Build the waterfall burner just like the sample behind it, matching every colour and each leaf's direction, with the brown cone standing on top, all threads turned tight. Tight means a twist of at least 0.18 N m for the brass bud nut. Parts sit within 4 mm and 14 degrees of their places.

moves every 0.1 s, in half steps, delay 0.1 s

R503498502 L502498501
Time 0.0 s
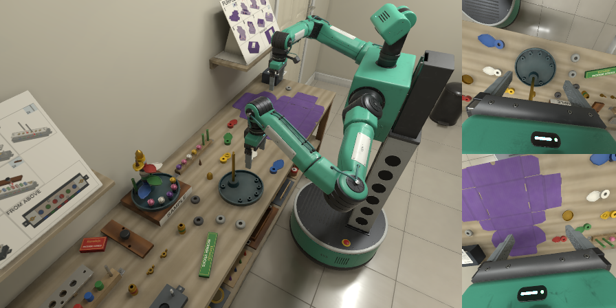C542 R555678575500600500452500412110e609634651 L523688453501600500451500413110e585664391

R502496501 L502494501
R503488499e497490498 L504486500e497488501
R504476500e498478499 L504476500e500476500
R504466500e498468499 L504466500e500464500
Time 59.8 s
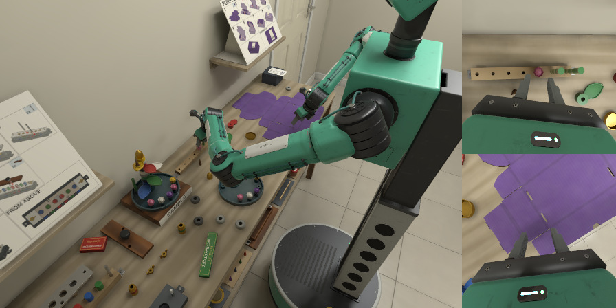C542 R585724561475590535582500558050e661630594 L463725519469591528566500575036e498661413

hold
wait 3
L501498498500502500500
hold
hold
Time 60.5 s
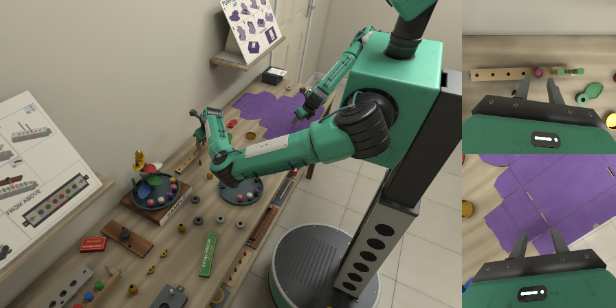C542 R585724561475590535582500558050e661630594 L463725519469591528567500574036e498661413

hold
L495504501500500500497
L486514508
L484524511
L485532510
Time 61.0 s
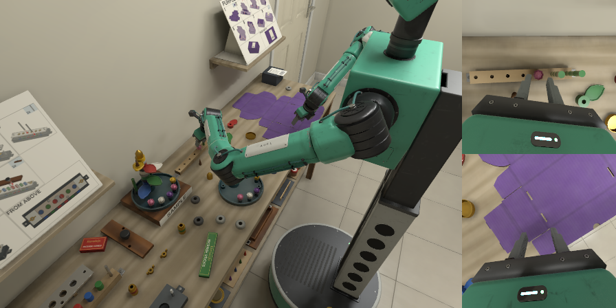C542 R585724561475590535582500558050e661630594 L462727520469591528567500574033e499661415

L491532504
L497524498
L501510498502500501497
hold
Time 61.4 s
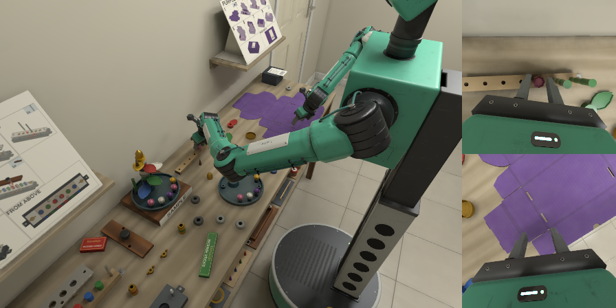C542 R585724561475590535582500558050e661630594 L459734522469591528567500574033e501662419

hold
L502498497500500500497
hold
L499498497500500500497
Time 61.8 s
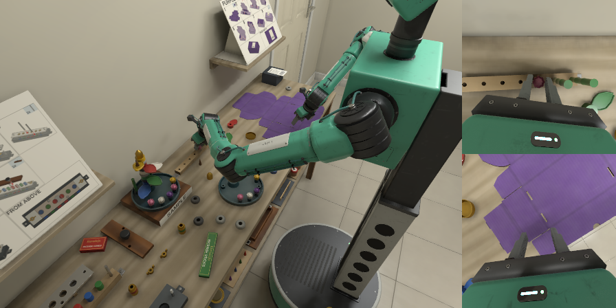C542 R585724561475590535582500558050e661630594 L459734522469591529567500574027e502662419

L499498497
L501498498500500500497
hold
hold
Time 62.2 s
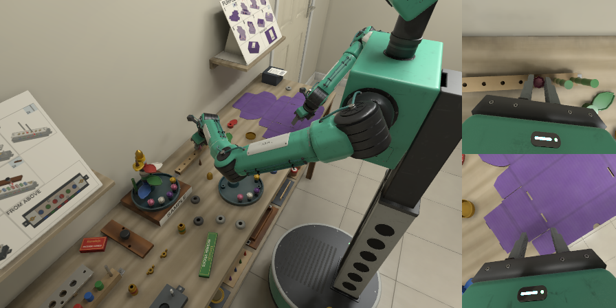C542 R585724561475590535582500558050e661630594 L459734522469591528567500574023e502662419

hold
L501486498
L501470498
L502452497
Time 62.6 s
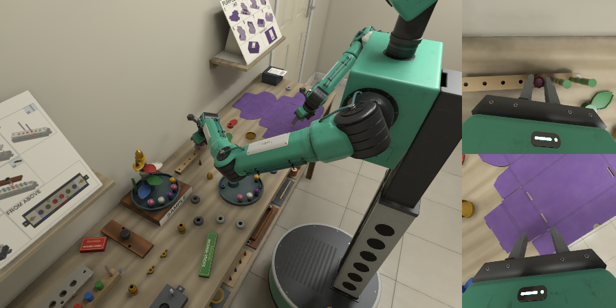C542 R585724561475590535582500558050e661630594 L459732522469591528567500574023e501662419

L506440494
L525434477
L549436459
L565440448
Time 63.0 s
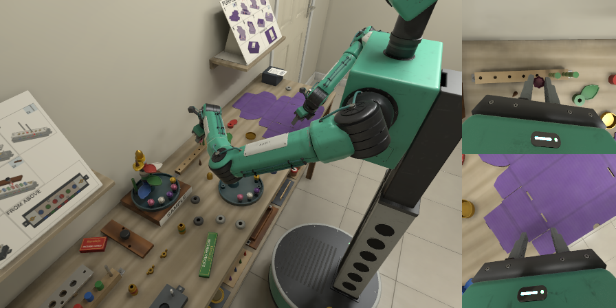C542 R585724561475590535582500558050e661630594 L463720519469591528567500574023e498659414

L572444445
L575448444500502500500
L575450444500504500500
L576452442498506499500e497502450
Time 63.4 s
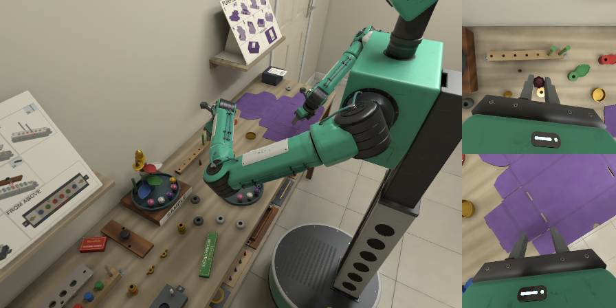C542 R585724561475590535582500558050e661630594 L479707508469590529568500573023e494658400

L578452442499508497500
L578454442501512498500
L578460439500514500500
L578476434498518499500
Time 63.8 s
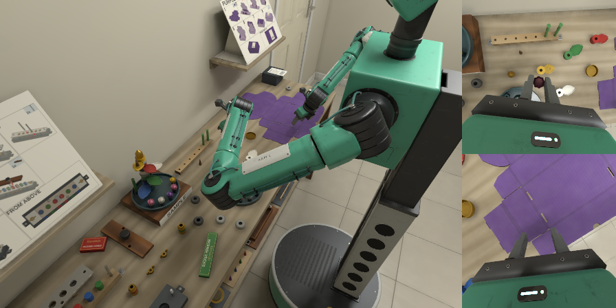C542 R585724561475590535582500558050e661630594 L495697495471590532573500568023e493658388

L577494432498520499500
L574520430498524499500
L567542430500526500500
L558558432500528500500
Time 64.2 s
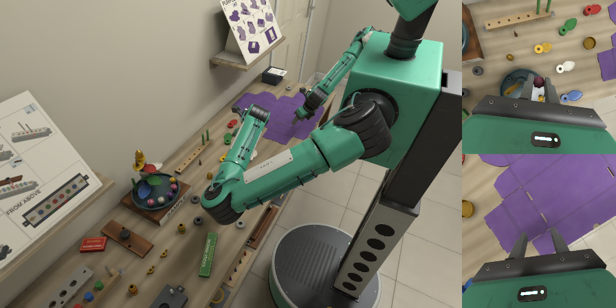C542 R585724561475590535582500558050e661630594 L511698481476591535583500555023e494657376

L554566436500528500500
L551570437498528499500
L550568439499526497500
L543558446501524498500
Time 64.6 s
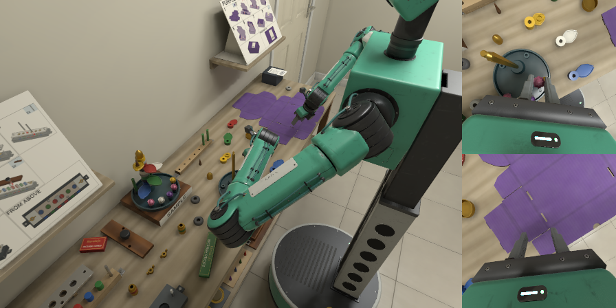C542 R585724561475590535582500558050e661630594 L523713467484591539593500537023e500659360

L535548456500520500500
L526534467500514500500
L519526476500510500500
L514516485500506500500
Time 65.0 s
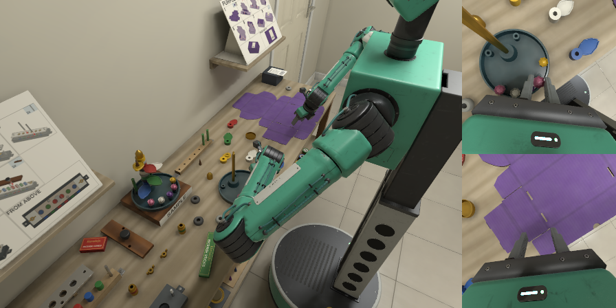C542 R585724561475590535582500558050e661630594 L530722458490591541597500524023e504658350

L510512487500504500500
L508506491500504500500
hold
L501500498
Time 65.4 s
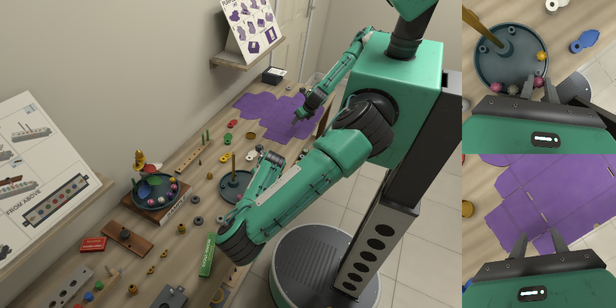C542 R585724561475590535582500558050e661630594 L532725456491591541598500521023e505658347

L501500498
hold
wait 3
L502498501
hold
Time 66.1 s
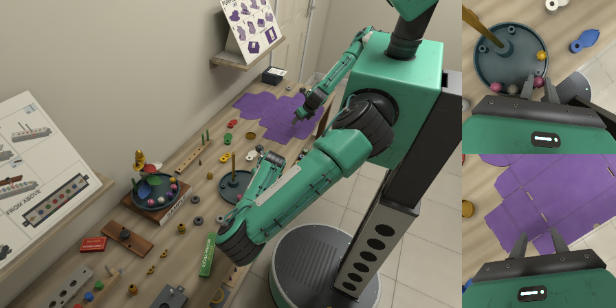C542 R585724561475590535582500558050e661630594 L532725456491591541598500521023e505658347

hold
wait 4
L498504508
L493510519
L494512522
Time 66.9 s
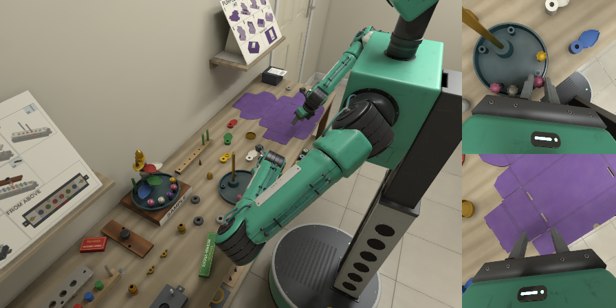C542 R585724561475590535582500558050e661630594 L531725457491591541598500521023e505659348

L497514517
L498514508
L499514502e508510502
L503514499
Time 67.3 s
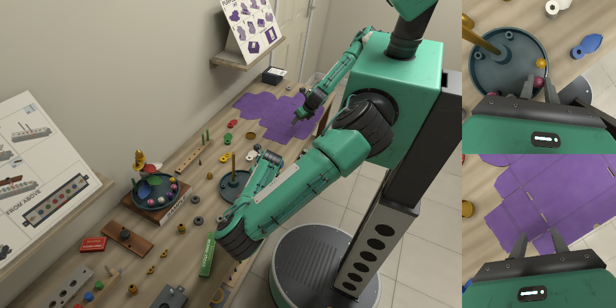C542 R585724561475590535582500558050e661630594 L530729461491591541598500521023e505661352

L504516498
L501516498
L501516498
L501510498
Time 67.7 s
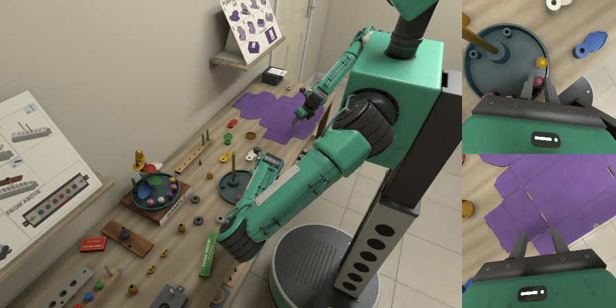C542 R585724561475590535582500558050e661630594 L530732461491591541598500521023e506663352

hold
hold
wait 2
L502502497498500499507
hold
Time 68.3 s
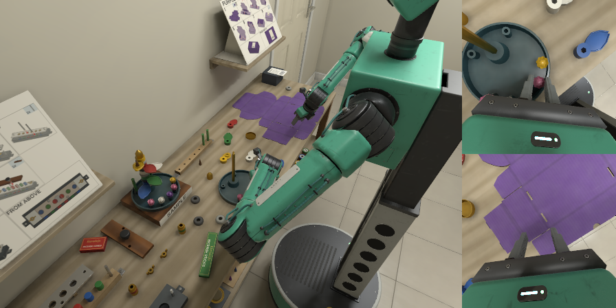C542 R585724561475590535582500558050e661630594 L530733461491591542598500521023e506663352

L501502498500500500500
hold
R501498505 L501490498
R504500521502502501500 L501476498
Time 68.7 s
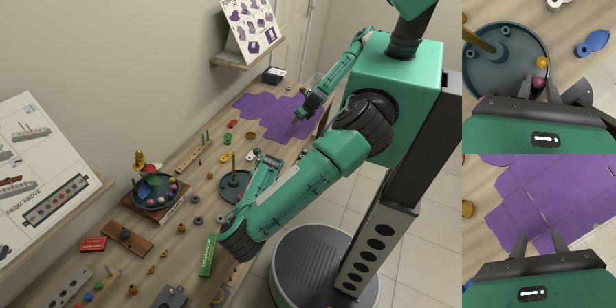C542 R585724561475590535582500558050e661630594 L530734461491591541598500521030e506663352

R506500545503502502500 L486460492500496500500
R509502572507504504500 L463450480500488500500
R509502591508504507503 L439448469500480500503
R510502601509504505500 L419454460500472500500
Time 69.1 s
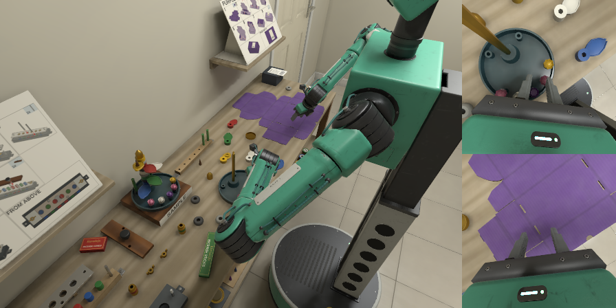C542 R586725573474589538583500556051e666626594 L525725459489591541596500527031e505659350

R511502608509506505500 L408458455500470500500
R511502608509506505500 L406462454500470500500
R511502608509506505500 L406462454502468501504
R512502607509506505500 L406460454502470501500
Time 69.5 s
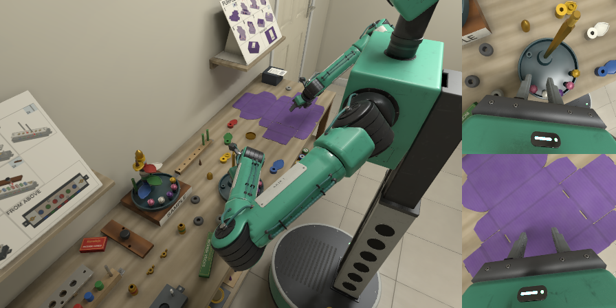C542 R588726597473585545585500552053e673621593 L504716449480591537588500548037e504648340

R512502607509506505503 L406460454500470500500
R512502607509504505500 L406460454499468502500
R512502607509504505500 L407462453499468502503
R512502607509506505500e488500505 L407460453500470500500
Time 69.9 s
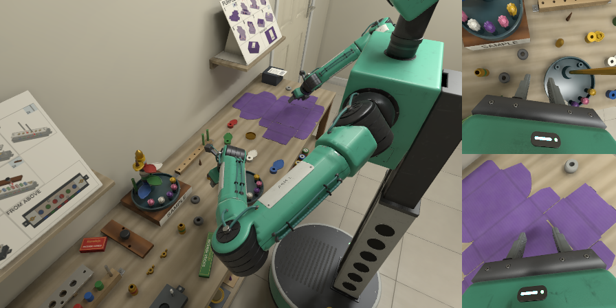C542 R590727621472581551587500549056e675620592 L484708440472591531574500567040e505639332

R512500607509506505500e483502506 L409460454500470500500
R512500607510506506500 L407460453500470500500
R513502605511506504503 L410462452500470500504
R510502606510506503500 L408462451499468502500
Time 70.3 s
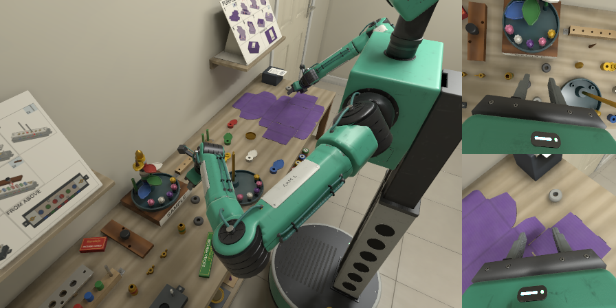C542 R592729645471577557589500545056e672620593 L463699430466591524557499583044e505632328

R511500597507504504500 L409462454501468503500
R510500582507504504500 L409460454500470500500
R509500563508504502500 L410460452500470500504
R504500544 L410462452500470500500
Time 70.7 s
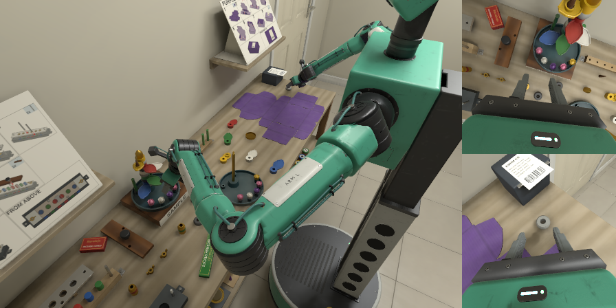C542 R594729666471573562591500542059e667624594 L442691420461591515536500593048e504629328

R503498530503502502500 L413462454502470501500
R502496520 L420464455499472502500
R504498514 L433470463499476502500
R502498508 L454478475500484500500
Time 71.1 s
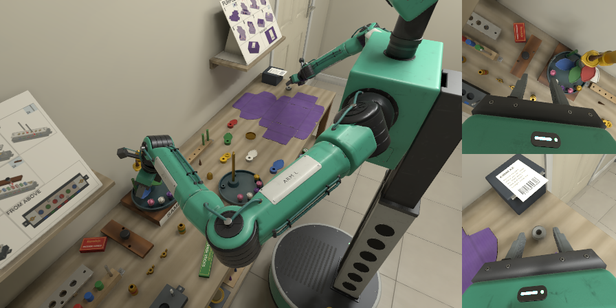C542 R595730673471571564591500541059e664626594 L423683410459591506514500599048e502627331

L476488486500492500503
L491494492499496502500
R503496499
hold
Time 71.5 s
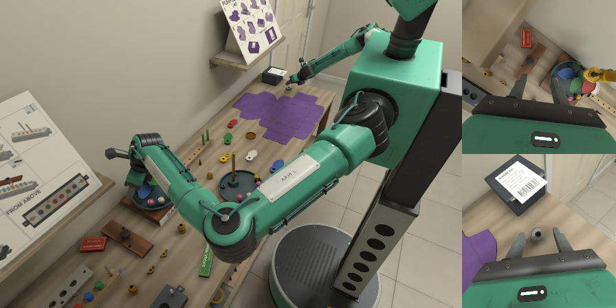C542 R594730673471571564591500541059e663626594 L418681408458591503508500600051e500627333

hold
hold
R495508504
R490520508502500501495
R487532511
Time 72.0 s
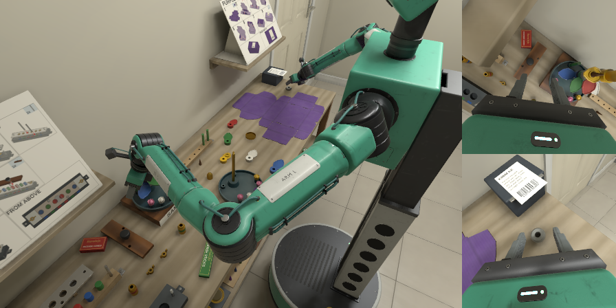C542 R594730674471571564591500541059e662627595 L418681408458591503508500600051e500627333

R488536512
R491532507
R497526501
R501514498
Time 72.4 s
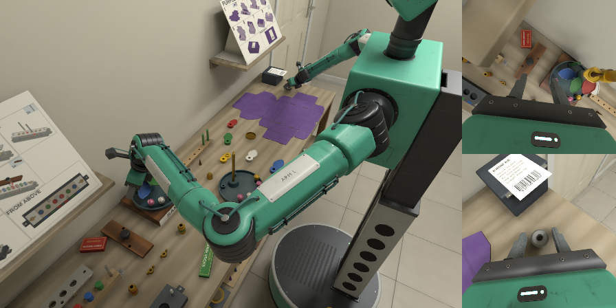C542 R591738677471571564591500541054e656633594 L418682408458591503508500600051e500627333

R502502497
hold
R503498499500500500460
R501498498500500500460
